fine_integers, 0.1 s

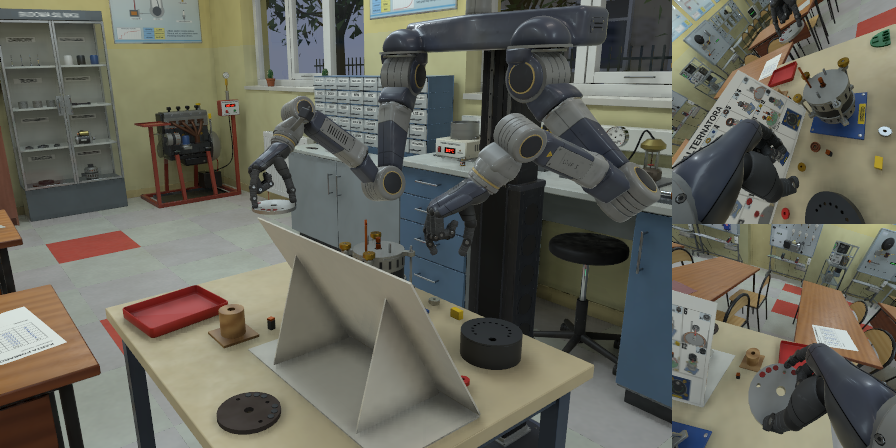R 540 -142 1063, 5 38 -92, 99 -13 0, 54, tips 15 1 125, 16 93 126, 7 45 63, -10 43 56, -22 41 51. L 404 271 1022, 0 0 -100, -70 71 0, 23, tips 15 -21 125, 15 -73 125, 7 -44 74, -10 -40 66, -22 -39 59. Base. Camera 1138 953 1360, -55 -79 -28, -81 58 -3
54046,-14160,106263,-21438,-18749,-4317,5361,1474,53,12513,1563,9325,12609,662,4503,6296,-1039,4329,5619,-2190,4136,5079,40440,27136,102210,-11947,29043,10,2267,1479,-2075,12476,1471,-7317,12504,652,-4366,7384,-969,-4029,6578,-2158,-3949,5923,0,0,0

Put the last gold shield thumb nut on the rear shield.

53681,-14637,105722,-21261,-18921,-4266,3861,1588,2780,12418,1665,6529,12508,659,4505,6287,-1075,4261,5685,-2148,4137,5069,41008,27038,101452,-11314,29306,4,2301,1476,-2077,12476,1464,-7286,12504,648,-4358,7308,-969,-4031,6591,-2140,-3943,5889,0,-13,-3
